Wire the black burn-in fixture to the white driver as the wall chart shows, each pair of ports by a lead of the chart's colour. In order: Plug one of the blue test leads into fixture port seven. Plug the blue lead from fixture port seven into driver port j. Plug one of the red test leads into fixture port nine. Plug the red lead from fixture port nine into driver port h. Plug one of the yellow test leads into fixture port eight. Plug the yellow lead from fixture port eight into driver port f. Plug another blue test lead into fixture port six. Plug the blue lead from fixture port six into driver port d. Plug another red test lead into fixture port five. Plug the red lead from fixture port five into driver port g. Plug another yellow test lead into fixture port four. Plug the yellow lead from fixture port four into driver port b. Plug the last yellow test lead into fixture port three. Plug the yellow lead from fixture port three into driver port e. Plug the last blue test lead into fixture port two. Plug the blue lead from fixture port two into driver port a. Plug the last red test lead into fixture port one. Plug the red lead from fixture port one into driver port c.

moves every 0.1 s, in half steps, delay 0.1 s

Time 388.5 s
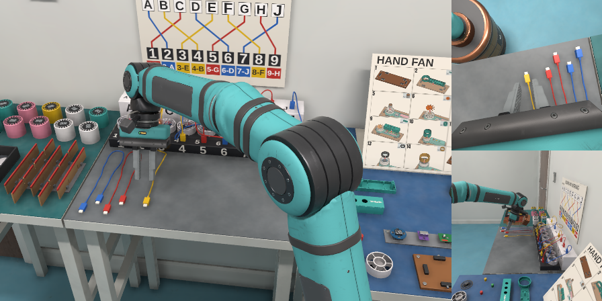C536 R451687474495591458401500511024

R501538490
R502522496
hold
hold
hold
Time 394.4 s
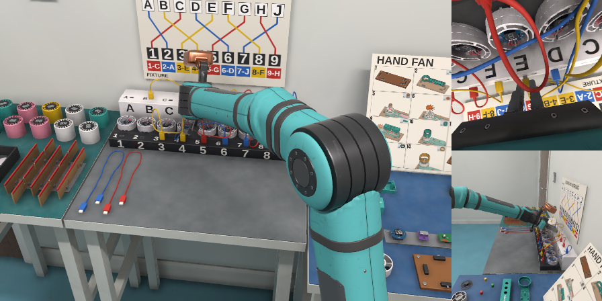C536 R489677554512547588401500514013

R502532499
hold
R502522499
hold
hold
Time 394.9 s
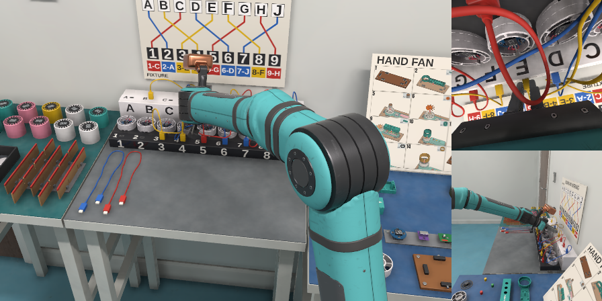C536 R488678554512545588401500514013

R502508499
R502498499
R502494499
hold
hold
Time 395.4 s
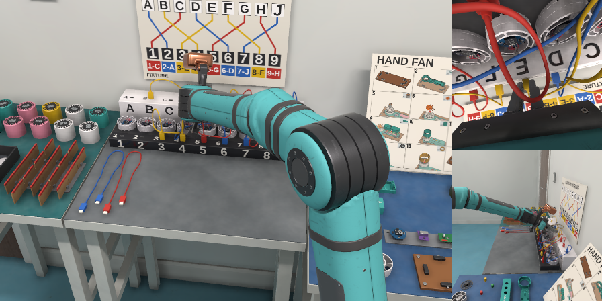C536 R488678554512547587401500514013

hold
hold
hold
R502494499500500500511
hold
hold
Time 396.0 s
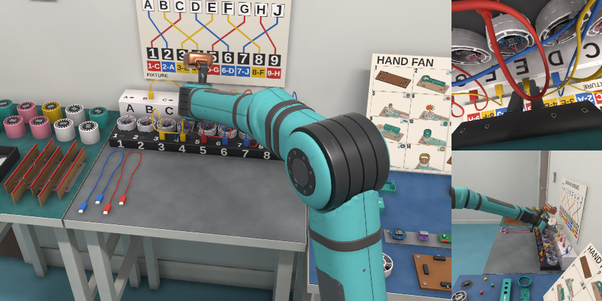C536 R488678554512548587401500514023

hold
R500498496
R496492476491500501500
R493484452481500503500
R489474424467500504500
R484468401458500505500
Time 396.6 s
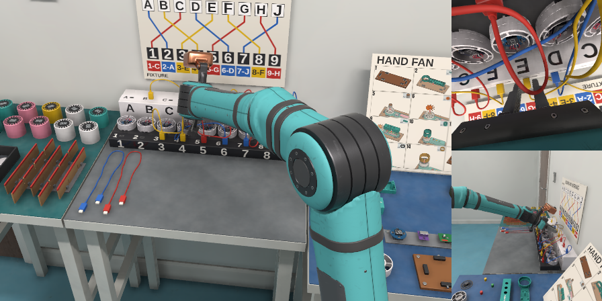C536 R488677552512551585401500514024

R481468389452500507500
R472472383451500508500
R461480385449500509500
R447488392449498509500
R433498400447500510500
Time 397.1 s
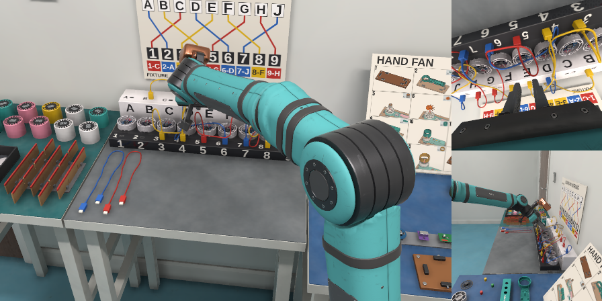C536 R485672532510574567401500515024

R423508410447500510500
R411516414448500508500
R405522419448500508500
R400524419448500508500
R399524420449500509500
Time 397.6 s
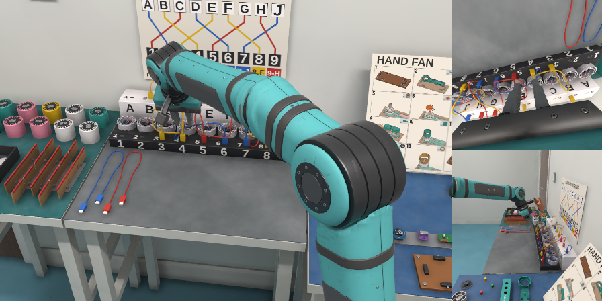C536 R470674514506592538401500514024

R400524422449500509500
R399524420449500509500
R400522422448500508500
R400522422448500508500
R400520422448500508500
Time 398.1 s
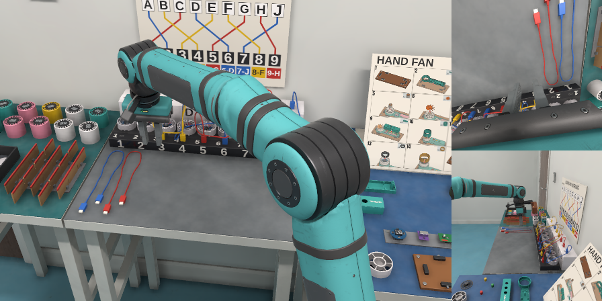C536 R451679499501600505401500514024

R401520421449502509500
R400518422449502509500
R402522423451502508500
R408532428452500507500
R419544438458500505500
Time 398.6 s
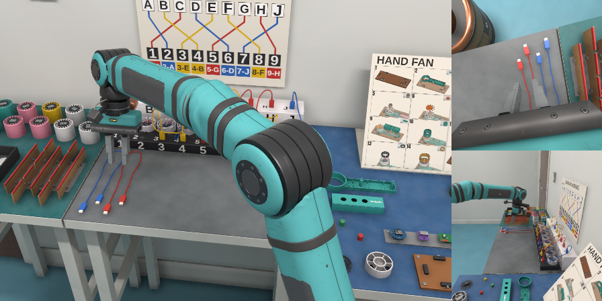C536 R432683483496596472401500514024

R444554458469500503500
R470558476
R491544489
hold
R502508499
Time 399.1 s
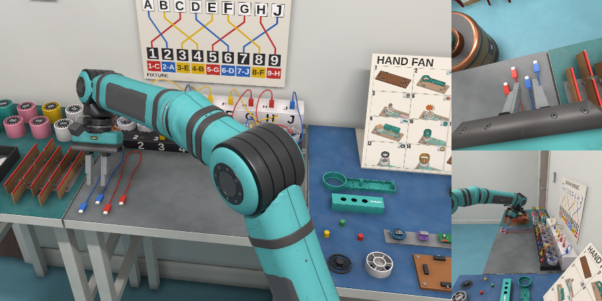C536 R421692475494588454401500514024

hold
hold
hold
R502516499
R502534499
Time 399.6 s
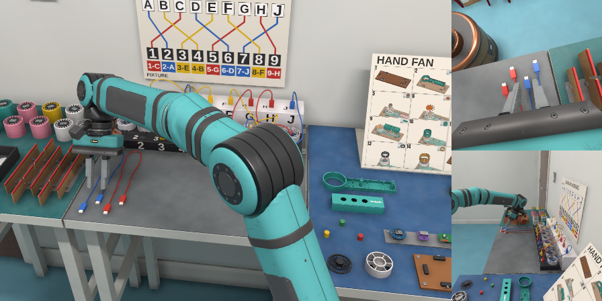C536 R421694475494588453401500514024

R502544499
R503540501
R504524500
R503510501501502502500
R502502499
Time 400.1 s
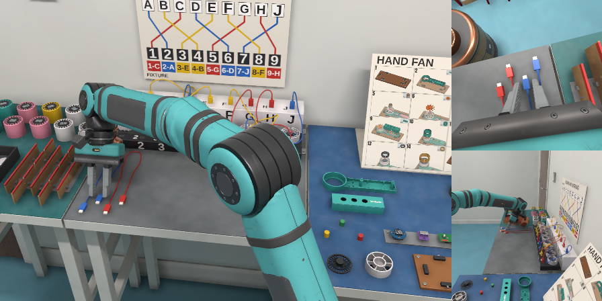C536 R421701475494588453401501514024

R502498499501500502476
R502498499500500500500
hold
R502498499
R502494499
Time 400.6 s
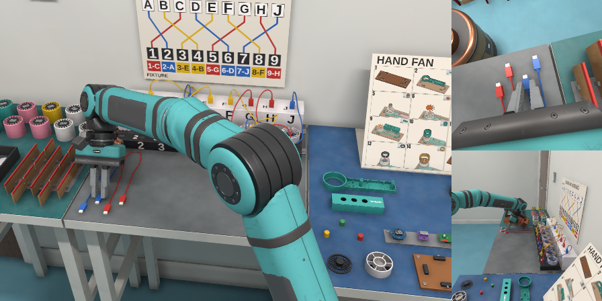C536 R421701475493588454401500514013

R503478505509500499500
R506458513519500497500
R510448527533500496500
R515450538542500495500
R519462547548500493500
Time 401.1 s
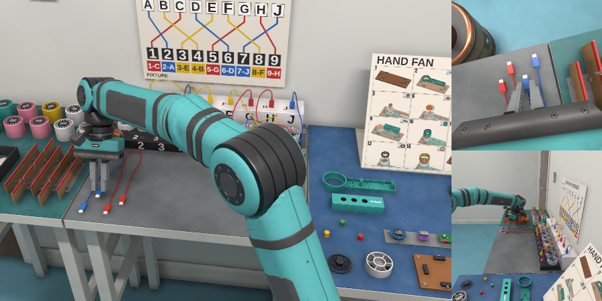C536 R422696477495593463401500514013

R523472554549500492500
R524480556549500492500
R524480559549500492500
R525482558549500492500
R525480558551500491500
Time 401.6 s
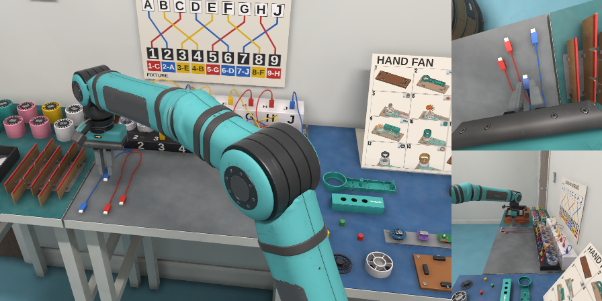C536 R425691488499600494401500515013

R525480558551500491500
R525478558552500492500
R524478559551500491500
R525476558551500494500
R525476558549500492500
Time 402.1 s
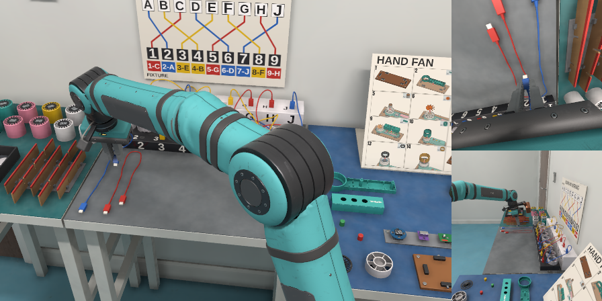C536 R429688499504596527401500515013

R525476558549500492500
R524474556551500491500
R524474556551498491500
R524476556549498492500
R524480556548498493500
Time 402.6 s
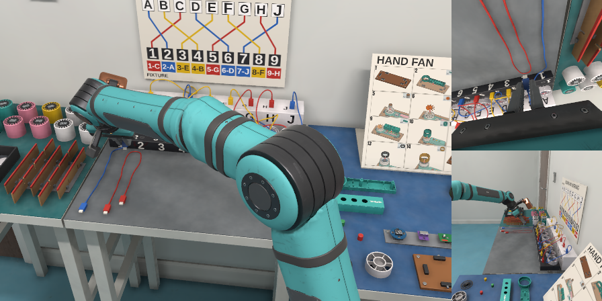C536 R434683511509582557401500515013

R524490559546500494500
R525498560545500492500
R525512565543500493500
R523520566539500494500
R522524560534500494500
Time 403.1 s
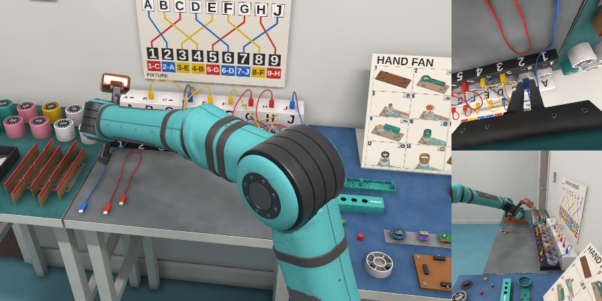C536 R438683523511560579401500514013

R518522550528500496500
R513512532
hold
hold
R503498501
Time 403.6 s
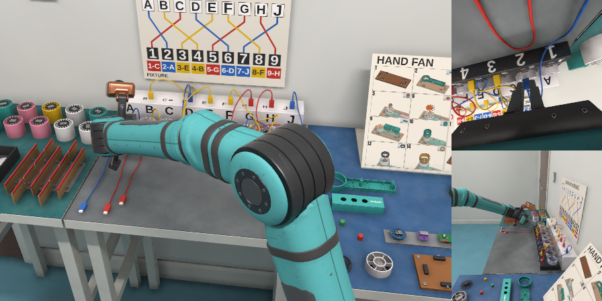C536 R440687531513548587401500514013

hold
hold
R502504499
R503508498
R503514498
R503516498
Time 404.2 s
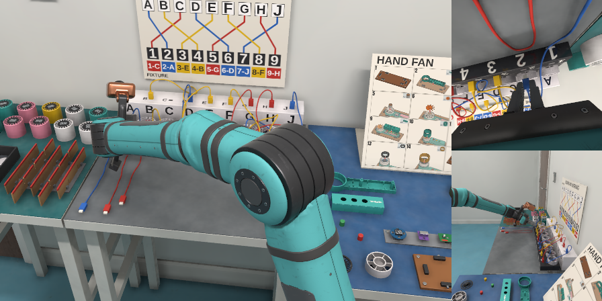C536 R440687531513548587401500514013

R502516499
R502516499
R502516499
R502518499
R503524501
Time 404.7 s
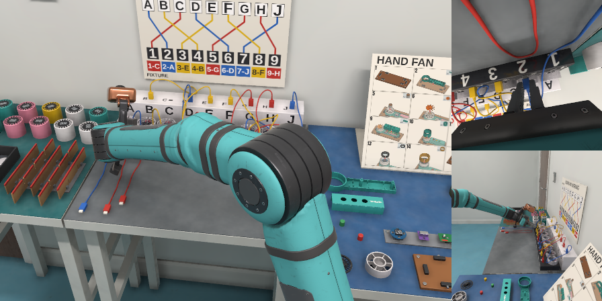C536 R440690531513547587401500514013

R503528501
R503528501
hold
R503522501496500500500
hold
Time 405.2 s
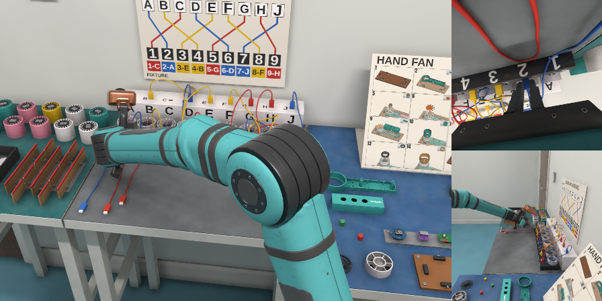C536 R440692531512545588401500514013

hold
hold
R503508501
R503498501
R503494501
hold
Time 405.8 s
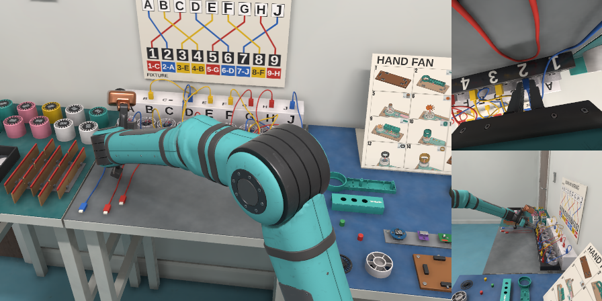C536 R440692531512546588401500514013

hold
hold
R502494499500500500511
hold
hold
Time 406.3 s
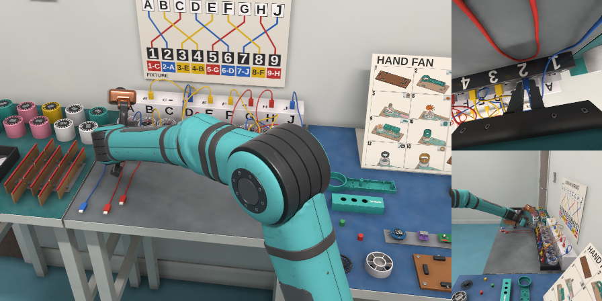C536 R440692531512548587401500514023

hold
R502496496
R499492477491500501500
R494486454481500503500
R484482432467500504500
R476484423458500508500
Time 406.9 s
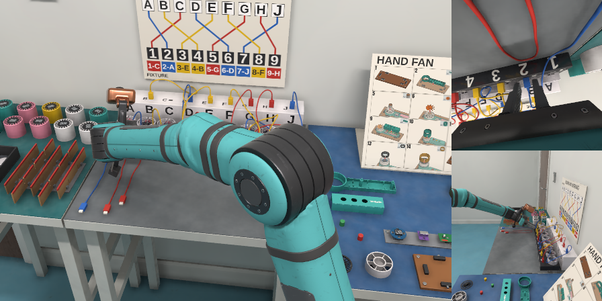C536 R440691527512552584401500514024

R471492421452500510500
R467494424449500509500
R464496426449500509500
R464496426449500509500
R464496426449500509500
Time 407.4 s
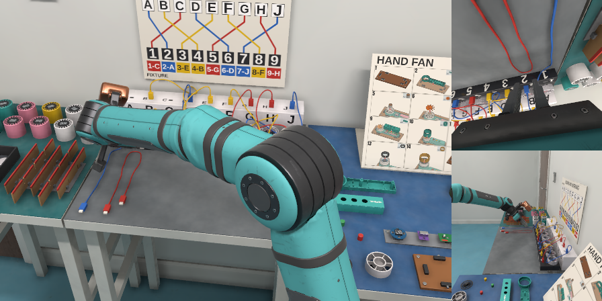C536 R434689512510576564401500515024

R464496426449500509500
R464494426449500509500
R464494426449500509500
R466492425449500509500
R466492425449500509500
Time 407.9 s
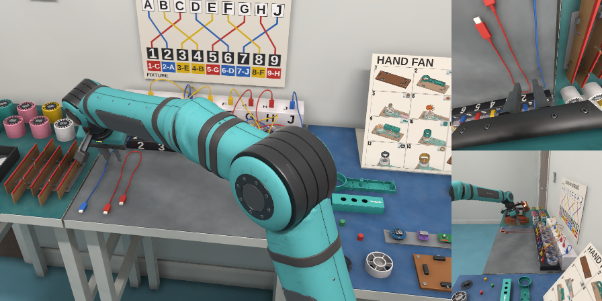C536 R427689498505594535401500515024

R466490425449500509500
R466490425449500509500
R466490425448500508500
R466488425448500508500
R466486425448502508500
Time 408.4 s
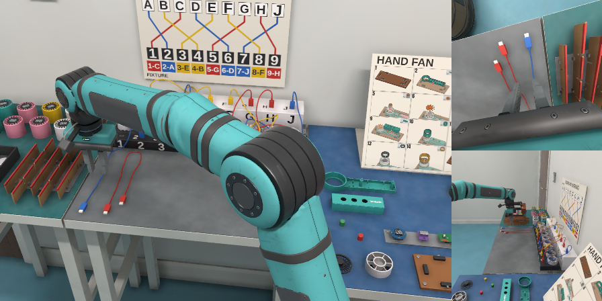C536 R420688483500600502401500514024

R467488426449502509500
R469500430451502508500
R474514438455500508500
R483536456467500504500
R491548475
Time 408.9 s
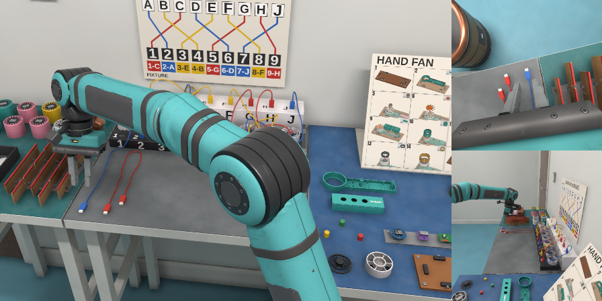C536 R413688469495595470401500514024

R498540489
hold
hold
hold
hold
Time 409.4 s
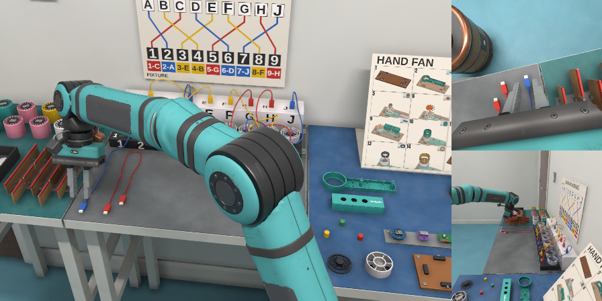C536 R413694467495593465401500515024

R504516500
R504534500
R503544498
R502540499
R502524499
hold
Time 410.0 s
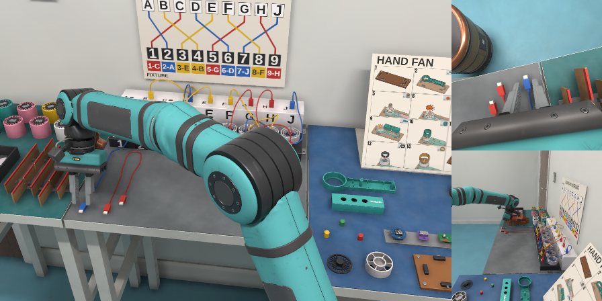C536 R413700467495593464401500515024

hold
R502500499501500502476
R502498499
hold
hold
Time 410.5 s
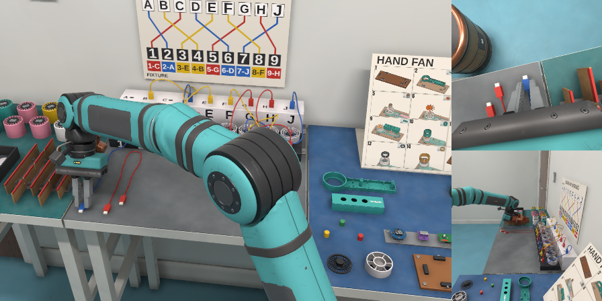C536 R413701467495593465401500515013

R503494501
R505474511509500499500
R506452525519500497500
R511432547533500496500
R516426568541500493500
R520430587545500492500
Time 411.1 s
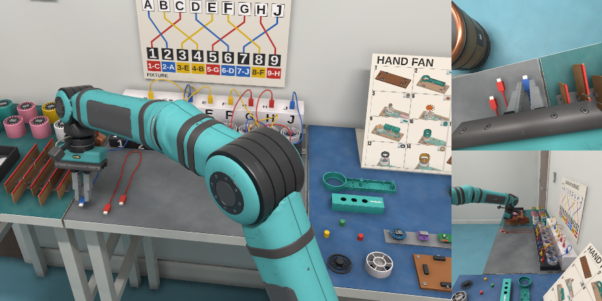C536 R413696470496596472401500515013

R523436599548500493500
R523442606549500492500
R524442608551500491500
R524442608551500491500
R524444608551500491500
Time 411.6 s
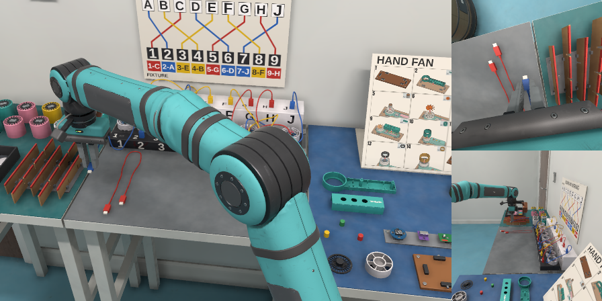C536 R416684488500600502401500515013

R524444608549500492500
R524446608549500492500
R524450608549500492500
R524456608552500492500
R523464606552500492500
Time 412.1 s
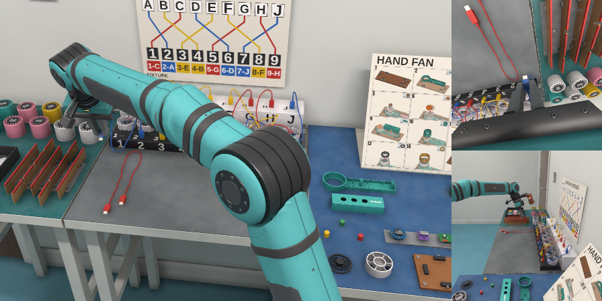C536 R420674509505594534401500515013

R522470605552500492500
R524478604549500492500
R523484602549500492500
R523490602549498492500
R525492601551498491500
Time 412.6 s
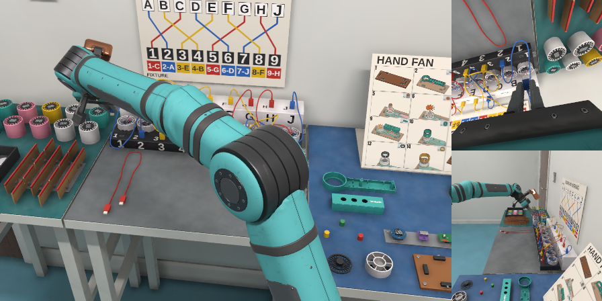C536 R424669530509577563401500515013

R525496601549498492500
R522500600548500493500
R521512599545500492500
R520518597541500493500
R519524585534500494500
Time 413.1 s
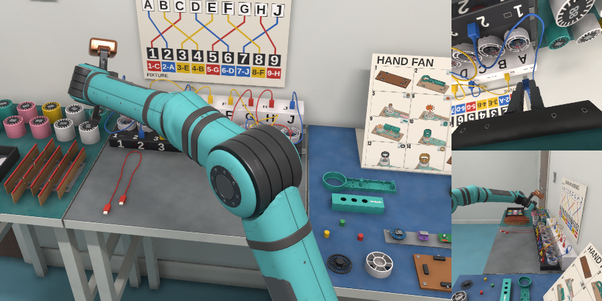C536 R428669550512553584401500514013

R517524570528500496500
R512516545
hold
hold
hold
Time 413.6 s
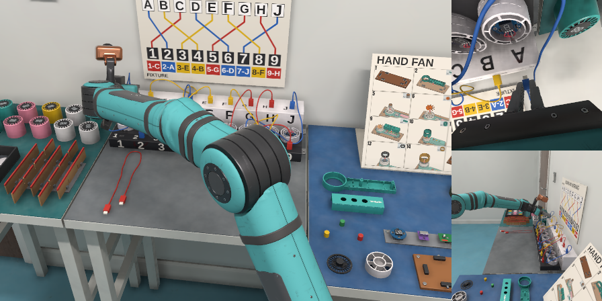C536 R430673563513537592401500514013

hold
R503504501
R503510501
R502516499
R502518499
R502516499
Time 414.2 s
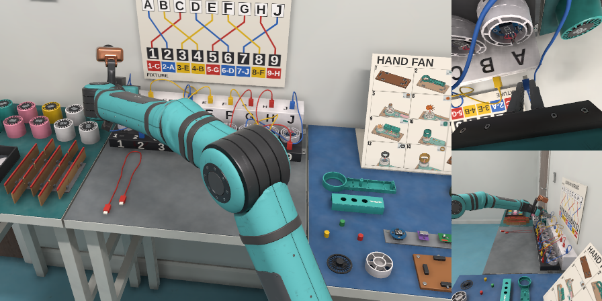C536 R430674563513537592401500514013

R502516499
R502516499
R503518501
R503524501
R503532501
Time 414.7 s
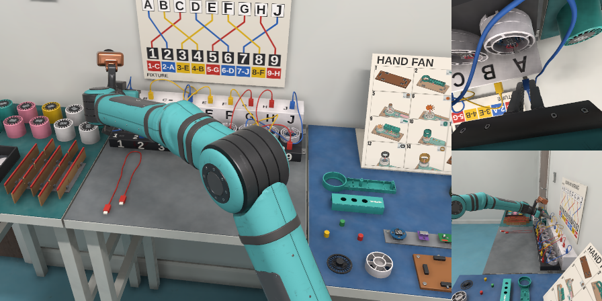C536 R430677563513536592401499514013

R503532501
hold
R503522501496500500500
hold
hold
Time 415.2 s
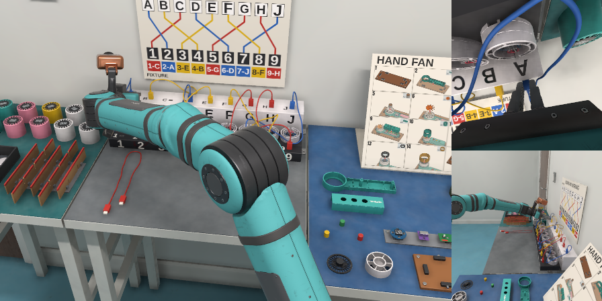C536 R430678563513534593401500514013

hold
R503508501
R503498501
R503494501
hold
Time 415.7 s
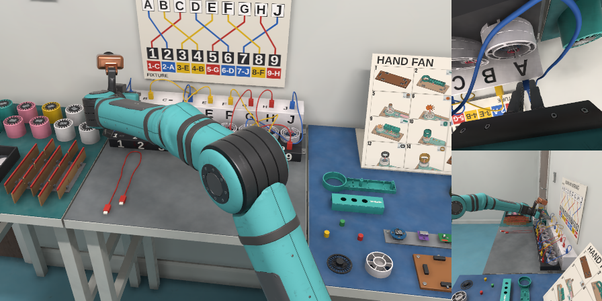C536 R430678563513535593401500514013

hold
hold
R504494500500500500511
hold
hold
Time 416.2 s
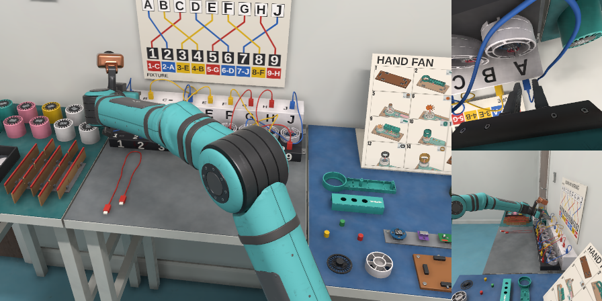C536 R430678563513536592401500514024

hold
R502496496498500501500
R499492479489498502500
R495486458481498503500
R489478431467498504500
R487472410458500505500
